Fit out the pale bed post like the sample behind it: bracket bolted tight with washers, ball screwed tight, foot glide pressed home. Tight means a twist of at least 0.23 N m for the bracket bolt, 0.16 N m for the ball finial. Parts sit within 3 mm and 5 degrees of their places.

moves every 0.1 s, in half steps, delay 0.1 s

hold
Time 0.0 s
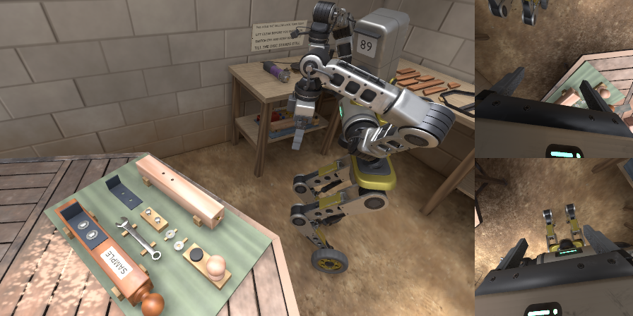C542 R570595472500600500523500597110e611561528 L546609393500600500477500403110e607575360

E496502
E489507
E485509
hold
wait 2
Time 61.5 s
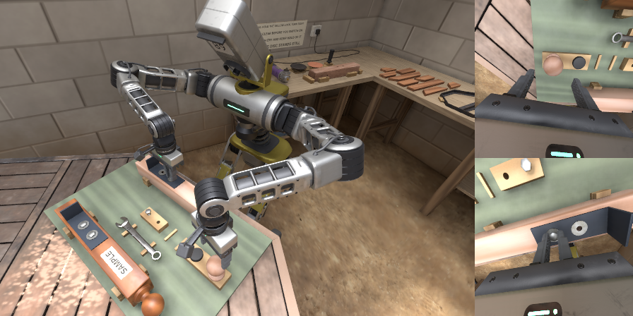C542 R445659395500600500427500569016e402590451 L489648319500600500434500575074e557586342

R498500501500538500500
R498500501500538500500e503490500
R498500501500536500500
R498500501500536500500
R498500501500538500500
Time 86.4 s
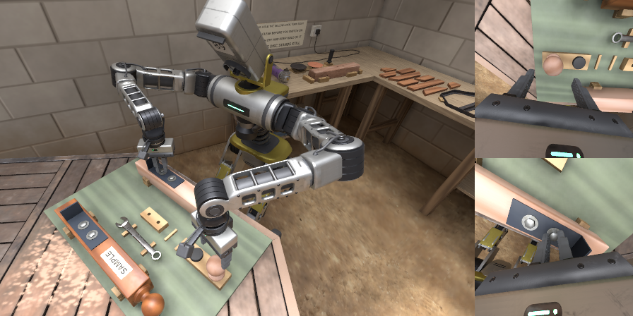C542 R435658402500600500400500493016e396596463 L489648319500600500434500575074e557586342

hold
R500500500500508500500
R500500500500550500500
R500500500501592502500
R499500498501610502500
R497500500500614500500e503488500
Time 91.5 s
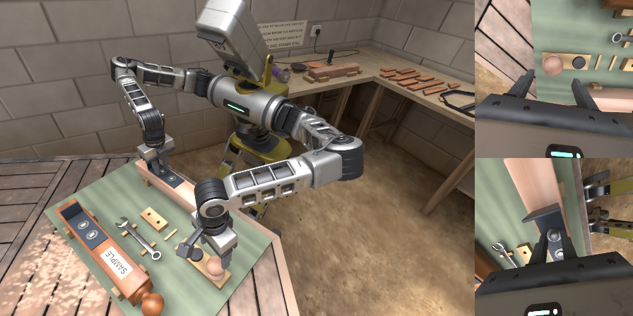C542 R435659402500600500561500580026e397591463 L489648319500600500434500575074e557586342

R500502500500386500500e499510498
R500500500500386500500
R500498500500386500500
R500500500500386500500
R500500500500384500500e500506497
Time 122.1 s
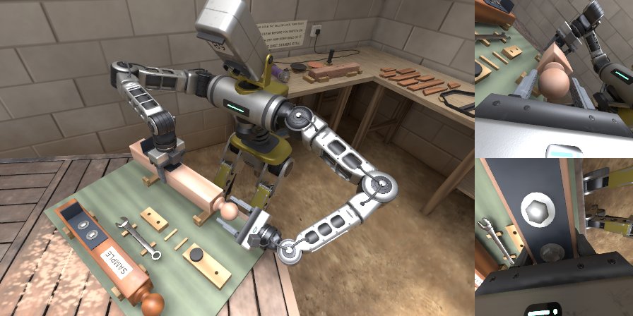C542 R446655393500600500562500578064e403590450 L493650355422500562548436560064e596622353

L501500502590500430500
L500498500590500430500
L500500500589500429500e496488495
L502498499589500429500
L503498500590500430500
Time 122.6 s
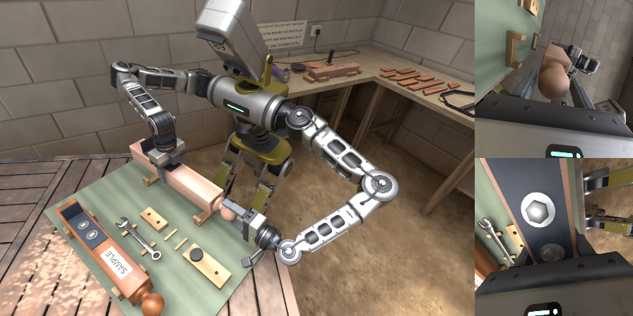C542 R446655393500600501562500578064e403590449 L493650356422500562487402484064e595620352

L501500502590500430500
L500500500589500429500
L501500502589502429500
L501498502590500430500e496486495
L500500500592500429500
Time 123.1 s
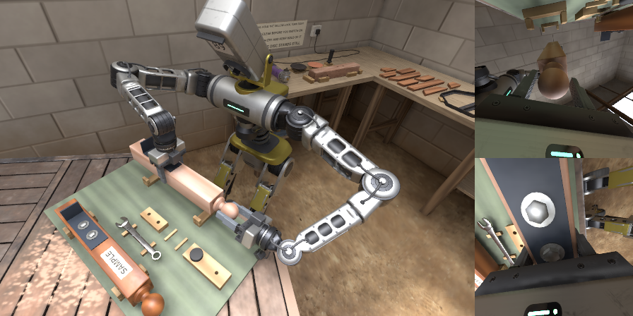C542 R446655393500600501562499578064e403590449 L494650355422500562440473425064e595619351

L500500500589500429500
L501500502589502429500
L503498500590500430500
L500500500590500430500
L501500502589500429500
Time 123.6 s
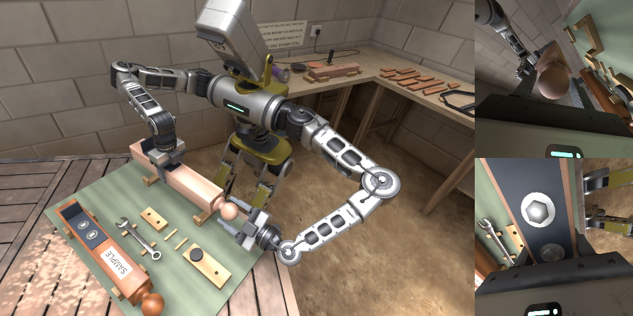C542 R446655393500600501562500578064e403590449 L494650355421500562458573447064e594616351

L501498502583500434500
L501500502551500459500e493492495
L500500500
L500498500502500499500
hold
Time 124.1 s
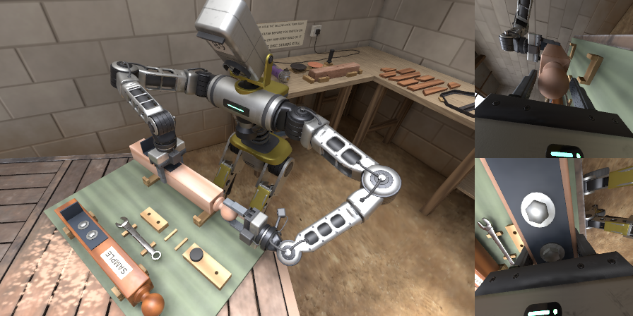C542 R446655393500600500562500578064e403590449 L493650355421500562499600498064e593615350

L501500502500500500460
L501500502500500500460
L501500502500500500460
L501500502500500500490
L500500500494500505490
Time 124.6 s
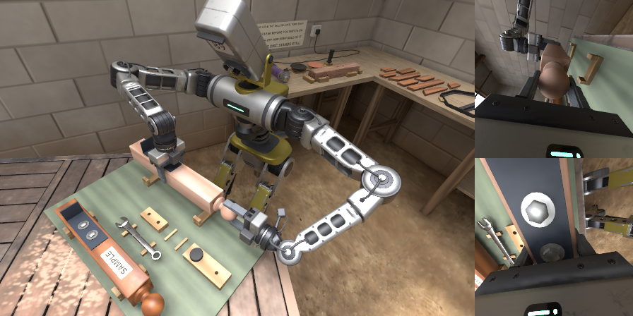C542 R446655393500600501562499578064e403590449 L494650355421500562499600499052e593615350

L500498500461500531490
L501498502428500558500
L501500502413500570500
L501500502410500573500
L500498500408500571500
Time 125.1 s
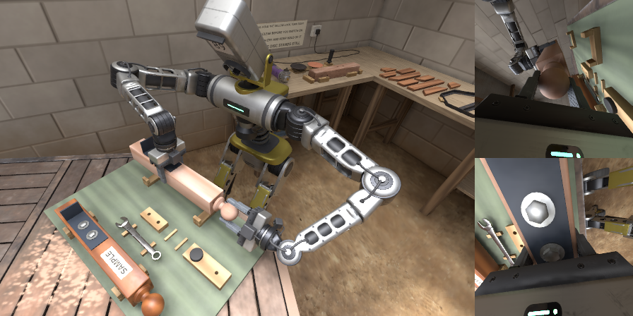C542 R446655393500600501563500578064e403590449 L493650355421500562459576449052e594616350

L501498502408500571500
L501500502408500571500e500502500
L501500502410500570500
L500500500410500570500
L501500502408500571500
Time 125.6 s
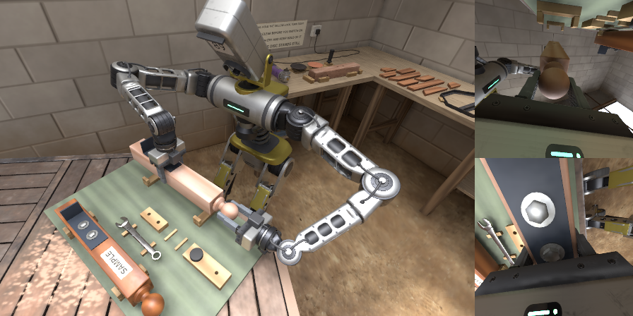C542 R446655393500600500563500578064e403590450 L493650355421500562440477423052e595618351

L500500500408500571500
L500500500408500571500
L501500502408500571500
L501500502408500571500e500500500
L501500502408500571500
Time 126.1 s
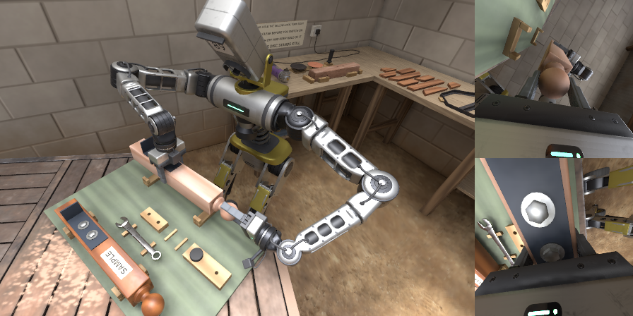C542 R446655393500600500563500578064e403590450 L493650356422499562486403481052e595621352

L500500500408500571500
L500502500408498571500
L500500500408498571500
L500500500408498571500
L500500500410498570500
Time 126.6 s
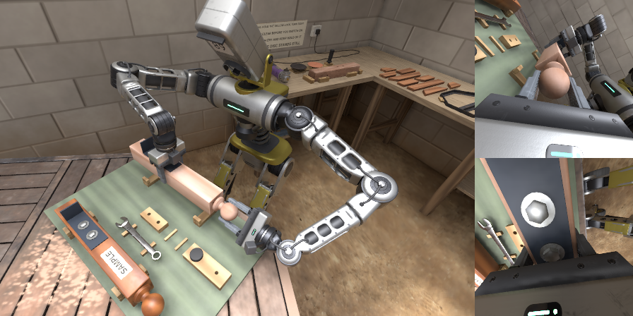C542 R446655393500600500563500578064e403590450 L493650356422499563548435559052e595623352

L500500500410498570500e501502502
L500500500408498571500
L500498500408498571500
L500500500416498568500
L500500500447498543500
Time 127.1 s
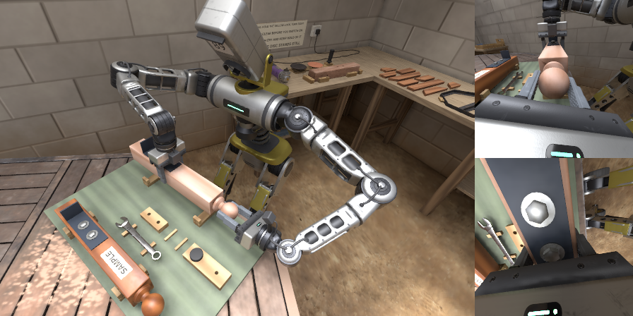C542 R446655393500600500562500578064e403590450 L493650356422500563558537572052e596624353

hold
hold
hold
L501498502500498500512
hold
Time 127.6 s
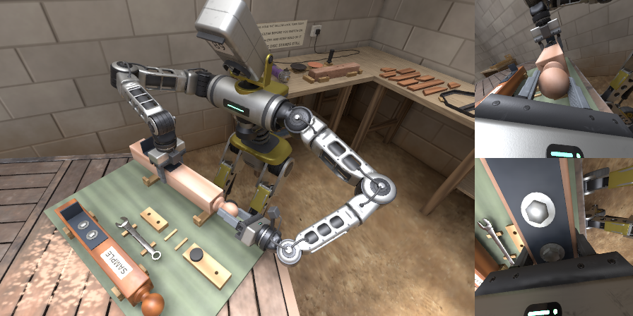C542 R446655393500600501563500578064e403590449 L493650356422500562553554566057e596625354

hold
hold
L500500500522500485500
L500500500557500456500
L500498500581500435500
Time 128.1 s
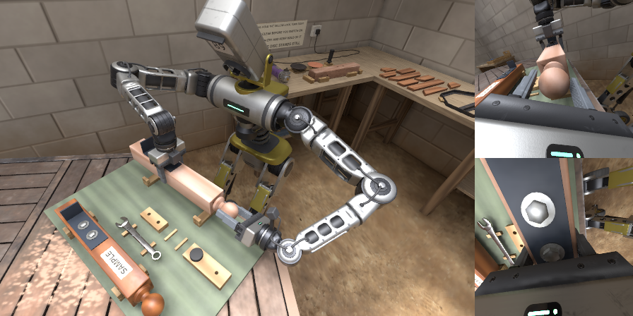C542 R446655393500600501562499578064e403590449 L493650356421500562556541572064e596625354

L503498500587500430500e499484496
L503500500590500430500
L501500502590500430500
L501500502589500429500
L500498500589500429500
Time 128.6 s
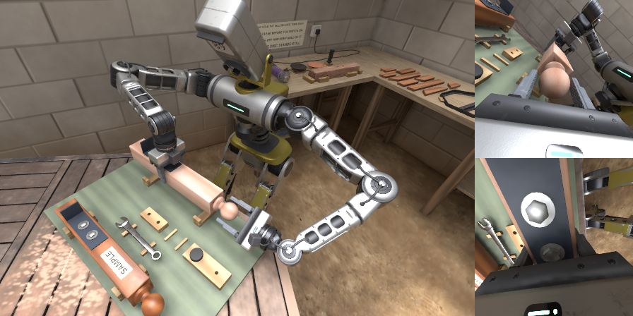C542 R446655393500600501562500578064e403590449 L493650356421500562549439562064e596623353

L500500500590500430500
L500500500590500430500
L501498502589500429500e496488495
L501498502589500429500
L501500502590500430500
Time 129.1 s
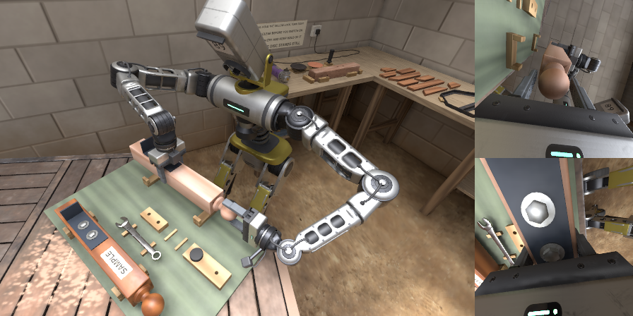C542 R446655393500600501562500578064e403590449 L493650355421500562489401487064e595621352

L501500502590500430500
L500498500589502429500
L500500500589502429500
L501500502590500430500e496488495
L501498502590500430500
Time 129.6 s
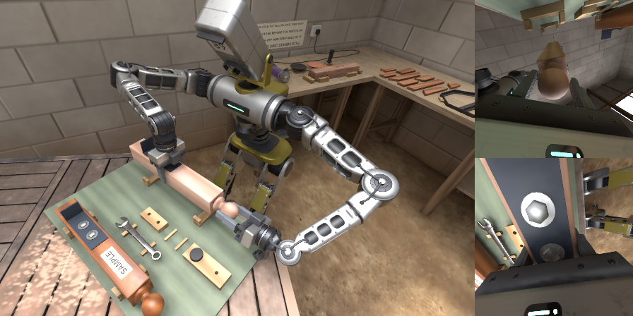C542 R446655393500600501562500578064e403590449 L493650355422500562441470425064e595619351

L500498500589500429500
L500500500590500427500
L501500502589500429500
L501500502590500430500
L501500502590500430500
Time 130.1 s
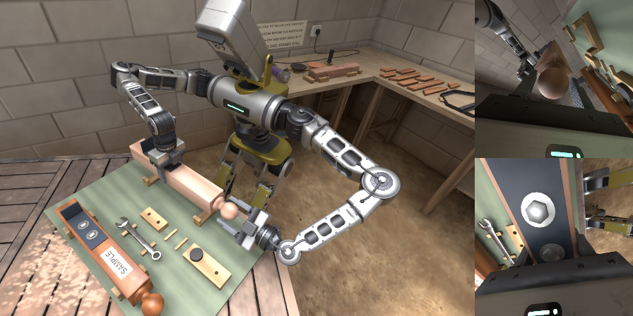C542 R446655393500600500562500578064e403590449 L493650356421500562456571444064e594617351

L501498502589500429500e492486493
L500498500569500445500
L500500500533500474500
hold
L501498502
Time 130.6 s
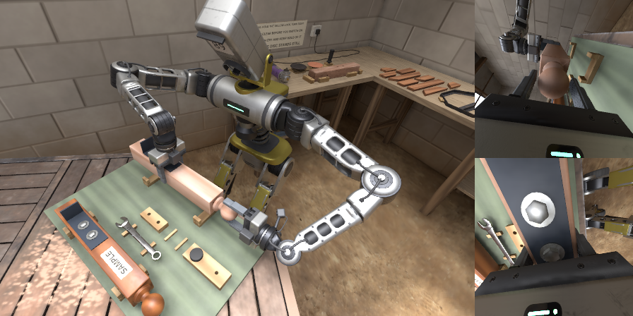C542 R446655393500600500562500578064e403590449 L493650355421500562497600496064e593614350

hold
L501498502500500500460
L500500500500500500460
L500500500500500500460
L503500500498500501490
L503500500478500518490
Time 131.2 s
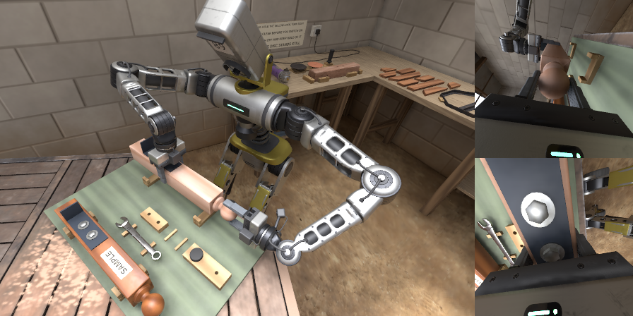C542 R446655393500600501563499578064e403590449 L493650356422500562497600496052e593614350

L501500502444500545490
L500500500419500565500
L501498502411500571500
L501498502408500571500
L501498502408500571500
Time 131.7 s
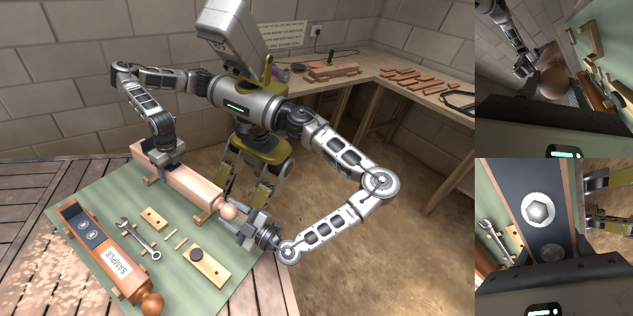C542 R446655393500600501563500578064e403590449 L493650356421500562453566441052e594617350

L501500502408500571500
L500500500408500571500e500502500
L500500500408500571500
L500500500410500573500
L501500502411500571500
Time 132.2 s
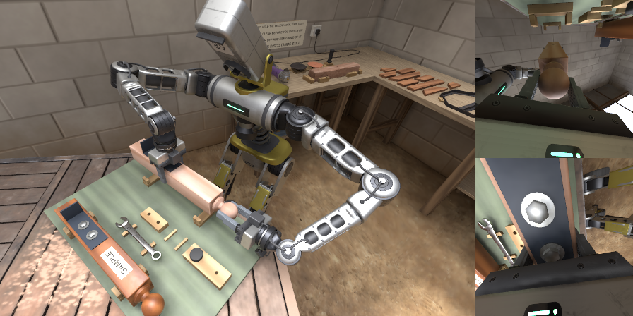C542 R446655393500600500563500578064e403590450 L493650356422500562443463427052e594618351

L503500500410500570500
L501500502408500571500
L501500502408500571500
L500500500408500571500e501504502
L500500500408500571500
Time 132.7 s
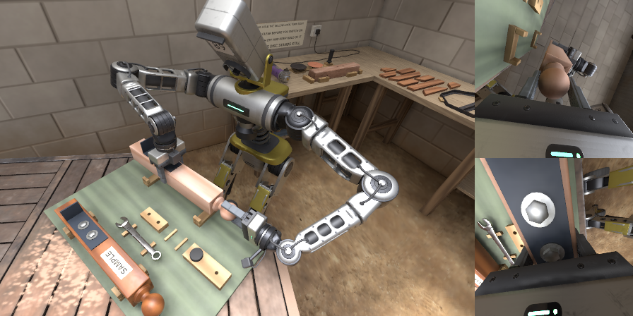C542 R446655393500600500563500578064e403590450 L493650356422499562495400492052e595621352

L500500500408500571500
L501500502408498571500
L501500502408498571500e501502502
L500500500408498571500
L500500500408498571500
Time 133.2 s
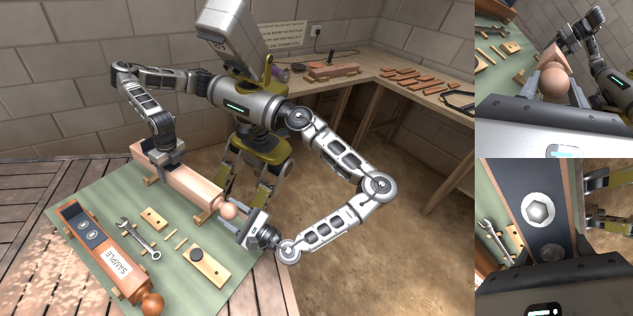C542 R446655393500600500562500578064e403590450 L493650356422499562553447566052e595623353

L500500500408498571500
L500500500408498571500
L500500500411498571500
L500500500431498555500e500500500
L502498499466498528500
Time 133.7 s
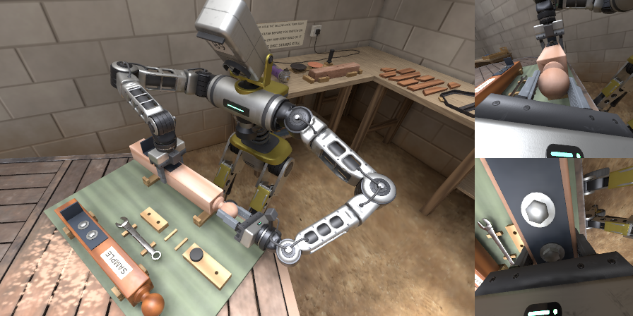C542 R446655393500600501562500578064e403590449 L493650356422500563555548568052e596625354

hold
hold
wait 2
L500498500500498500512
hold
hold
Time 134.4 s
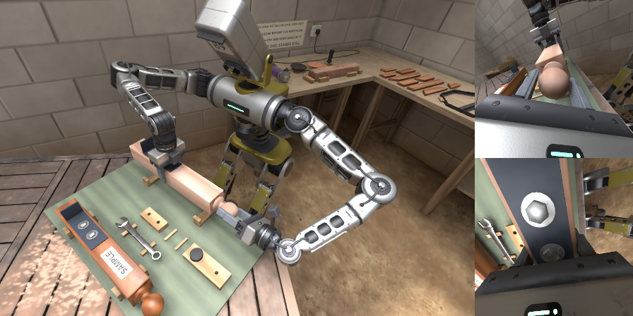C542 R446655393500600501562499578064e403590449 L493650356422500562551558564064e596625353

L501500502
L501500502506500495500
L501500502539500472500
L501500502573500444500
L500500500586500431500
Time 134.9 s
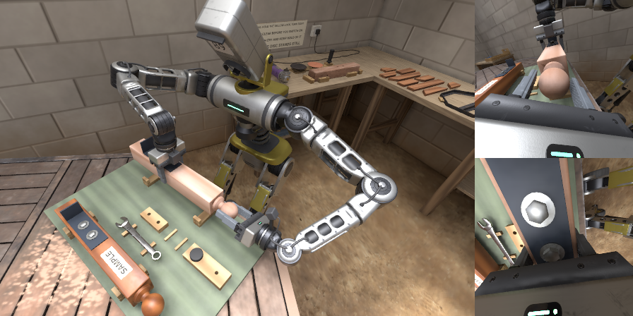C542 R446655393500600501562499578064e403590449 L493650356421500562558535574064e596624353

L500500500589500429500
L501498502590500430500
L501498502590500430500
L501500502590500430500
L501500502589500429500e496488495
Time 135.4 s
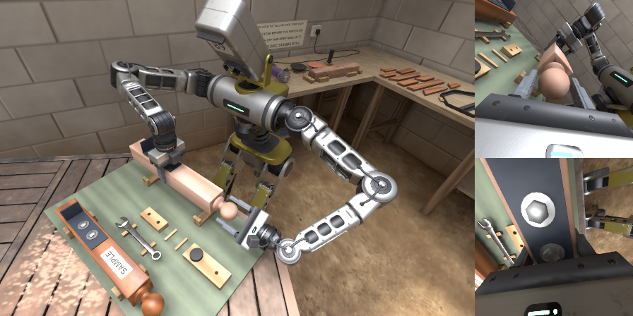C542 R446655393500600500562500578064e403590449 L493650356421500562546434559064e596623353

L502498499589500429500
L500498500590500430500
L501500502592500429500
L501500502589502429500
L501500502589500429500
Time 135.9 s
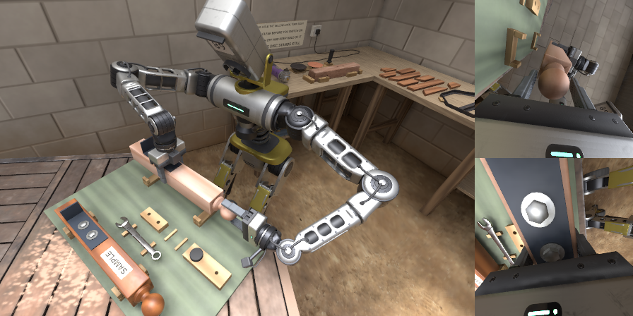C542 R446655393500600501562500578064e403590449 L493650356422500562485403480064e595621352

L500500500589500429500e496488495
L500498500590500430500
L500498500590500430500
L501500502589500429500
L501500502589500429500
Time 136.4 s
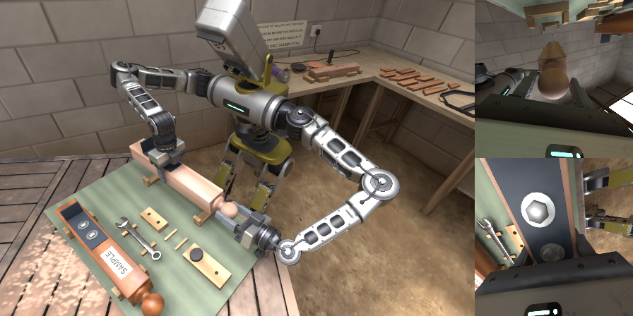C542 R446655393500600501562499578064e403590449 L493650356421500562440477424064e594619351

L501500502590500430500
L501498502590500430500e492490493
L500498500589502429500
L500498500589502429500
L501500502590500430500
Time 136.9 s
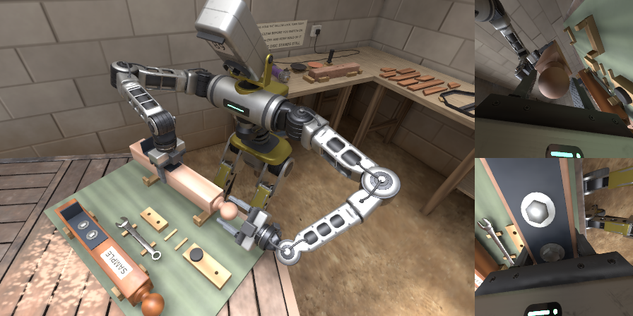C542 R446655393500600501562500578064e403590449 L493650356422500562459576449064e594616350

L501500502584500435500
L501500502551500459500
L501500502519500485500
hold
hold
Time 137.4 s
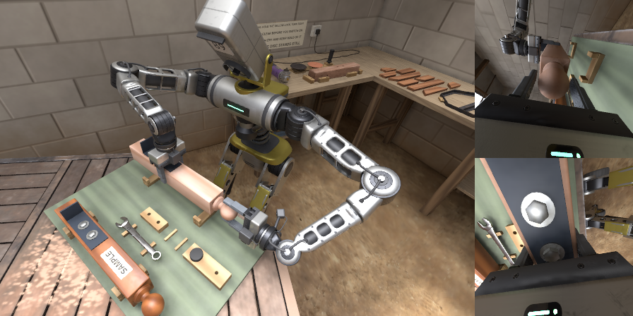C542 R446655393500600500562500578064e403590449 L493650356422500562495600494064e593615350

L500500500498500501460
L500498500498500501460
L500498500500500500460
L501498502500500500490
L501500502494500505490
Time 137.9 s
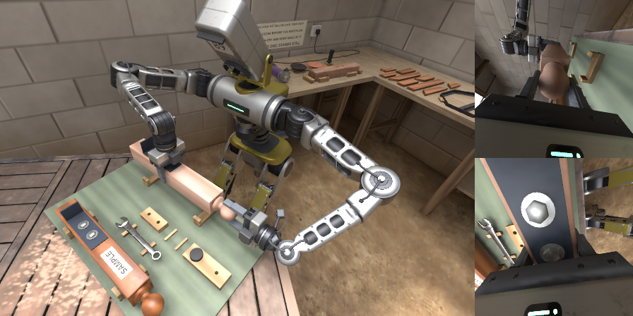C542 R446655393500600500563499578064e403590450 L493650356422500562494600494052e593615350

L501500502461500531490
L501500502427500556500e500502500
L501500502411500569500
L500498500408500571500
L500500500408500571500
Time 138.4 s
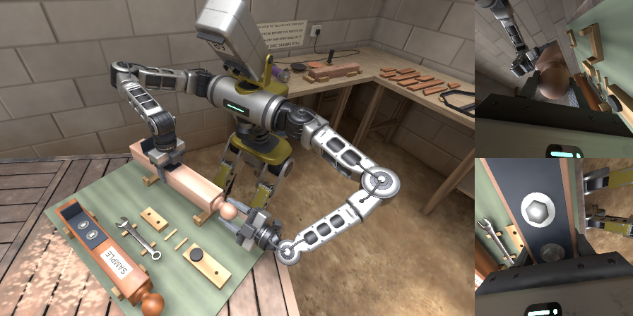C542 R446655393500600500562500578064e403590450 L493650356422500562456571445052e593616350

L500500500410500570500
L501500502411500571500
L501500502410498573500
L501500502408498571500e501502502
L500500500408500571500
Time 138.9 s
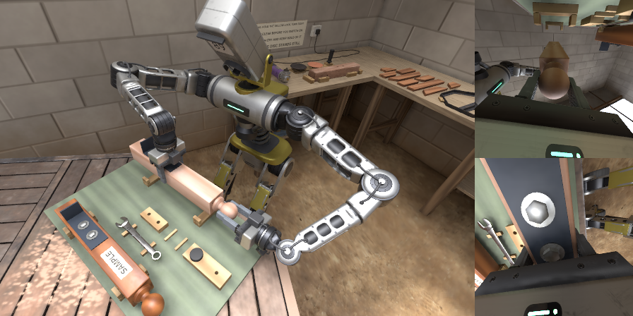C542 R446655393500600501562500578064e403590449 L493650356422500562441470425052e594619351

L500498500408500571500
L501500502411500571500
L501500502410500573500
L501500502410500573500
L500498500408500571500e500502500
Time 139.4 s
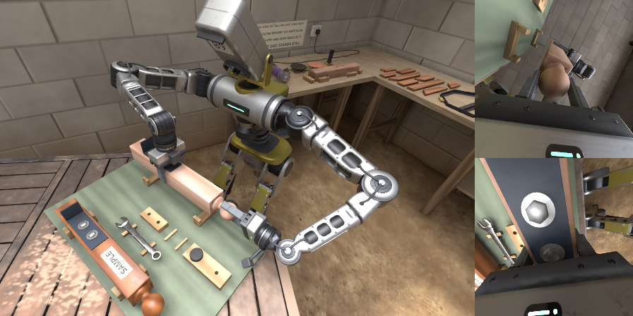C542 R446655393500600500563500578064e403590449 L493650356422500562490401486052e595621352

L500498500408500571500
L501500502408500571500
L501502502411500571500
L501500502410500570500
L500498500408498571500
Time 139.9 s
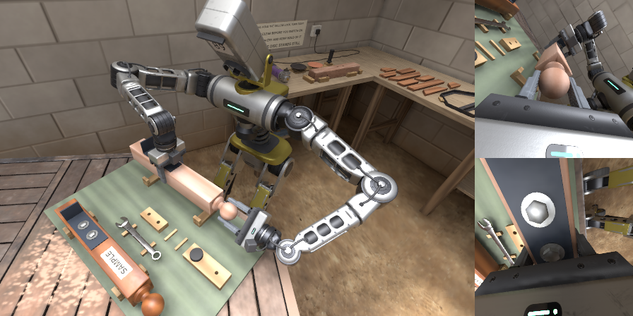C542 R446655393500600500563500578064e403590450 L493650356422499562550440562052e595623352

L500500500408498571500e501502502
L500500500410500573500
L500500500408500571500
L501500502415498566500
L501500502449498541500
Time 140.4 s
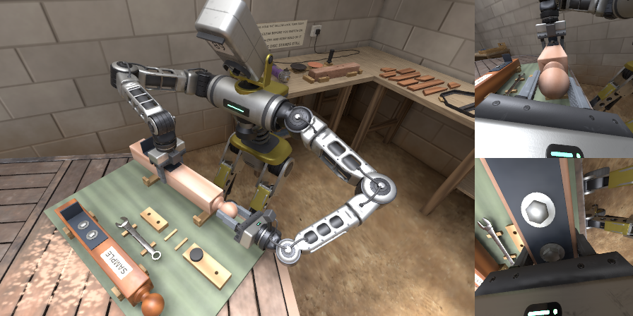C542 R446655393500600500563500578064e403590450 L493650356422500562556543571052e596625353

L500498500483500514500
L500498500497500503500
hold
hold
L500500500500500500512
hold
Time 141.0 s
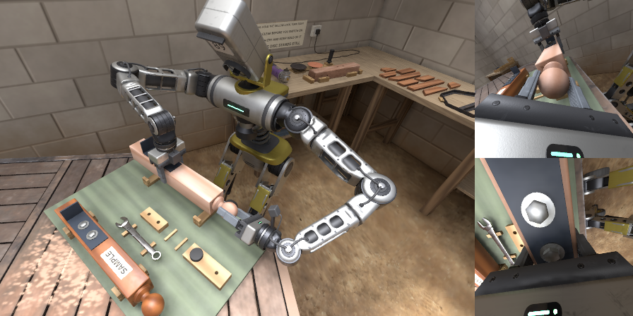C542 R446655393500600500562500578064e403590450 L493650356422500562550560563052e596625354

hold
L501498502
L501498502506500495500
L501500502537500470500
L501500502573500444500
